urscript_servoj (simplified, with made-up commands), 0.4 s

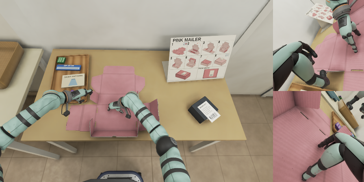R joints 53 12 -37 55 88 -73 -32, 536 14 13, 1 3 -100, 17 98 3, 53, tips 12 -8 104, 12 79 107, 5 38 53. L joints 50 53 -50 88 93 -39 -7, 572 160 119, 18 -22 -96, -63 72 -29, 25, tips 13 -13 90, 13 -66 91, 5 -37 63. Torso joints 281. Base. Camera 178 -86 897, 49 -4 -87, -1 -100 4
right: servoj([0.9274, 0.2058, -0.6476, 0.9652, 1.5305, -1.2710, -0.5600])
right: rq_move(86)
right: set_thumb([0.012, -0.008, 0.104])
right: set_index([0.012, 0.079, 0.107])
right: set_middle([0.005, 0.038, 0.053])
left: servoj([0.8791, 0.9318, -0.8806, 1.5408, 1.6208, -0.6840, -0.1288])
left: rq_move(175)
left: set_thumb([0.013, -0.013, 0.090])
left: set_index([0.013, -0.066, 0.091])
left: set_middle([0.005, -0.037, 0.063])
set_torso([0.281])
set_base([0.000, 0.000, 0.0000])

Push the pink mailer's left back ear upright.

right: servoj([0.9179, 0.1976, -0.6416, 0.9360, 1.5339, -1.2534, -0.5997])
right: rq_move(132)
right: set_thumb([0.012, 0.003, 0.107])
right: set_index([0.012, 0.075, 0.108])
right: set_middle([0.005, 0.038, 0.052])
left: servoj([0.9415, 0.7366, -0.8540, 1.1821, 1.7027, -0.6598, -0.3560])
left: rq_move(176)
left: set_thumb([0.013, -0.014, 0.090])
left: set_middle([0.005, -0.037, 0.062])
set_base([0.000, 0.000, -0.0001])
